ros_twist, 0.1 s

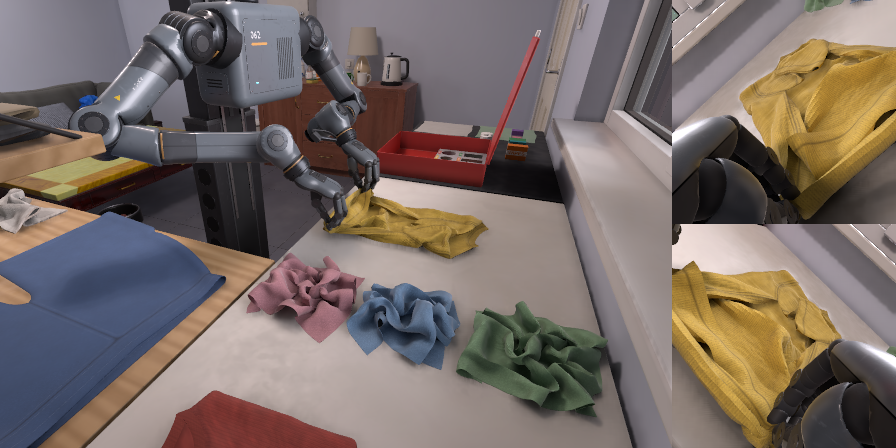R 418 -184 795, 4 3 -100, 93 37 5, 0, tips 16 46 120, 24 56 124, 6 57 123, -13 54 121. L 394 34 796, 7 -3 -100, -99 7 -8, 0, tips 16 -44 122, 24 -56 125, 6 -56 124, -13 -50 121. Base. Camera 840 -844 1199, -46 75 -47, 85 52 0

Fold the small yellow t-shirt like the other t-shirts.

right_twist: {linear: {x: 0.000, y: 0.001, z: -0.003}, angular: {x: 0.00, y: 0.00, z: 0.00}}
right_gripper: {position: 0.000}
right_thumb: {thumb_x: 0.000, thumb_y: 0.000, thumb_z: 0.000}
right_index: {index_x: 0.000, index_y: 0.000, index_z: 0.000}
right_middle: {middle_x: 0.000, middle_y: 0.000, middle_z: 0.000}
right_ring: {ring_x: 0.000, ring_y: 0.000, ring_z: 0.000}
left_twist: {linear: {x: -0.001, y: 0.001, z: -0.004}, angular: {x: 0.00, y: 0.00, z: 0.00}}
left_gripper: {position: 0.000}
left_thumb: {thumb_x: 0.000, thumb_y: 0.000, thumb_z: 0.000}
left_index: {index_x: 0.000, index_y: 0.000, index_z: 0.000}
left_middle: {middle_x: 0.000, middle_y: 0.000, middle_z: 0.000}
left_ring: {ring_x: 0.000, ring_y: 0.000, ring_z: 0.000}
cmd_vel: {linear: {x: 0.000, y: 0.000}, angular: {z: 0.00}}
